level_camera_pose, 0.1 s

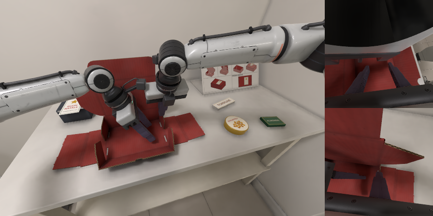R -3 327 377, -10 93 36, 97 0 26, 0. L -50 368 313, 42 90 11, 26 0 -97, 64. Base. Head -16 39. Camera 410, 0 63 78, 100 0 0
R499582344490593536597500526000 L487592328542590511526500403064 B500500500 E500500

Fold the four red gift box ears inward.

R500584344491593534597500526000 L480584324531595508526500403064
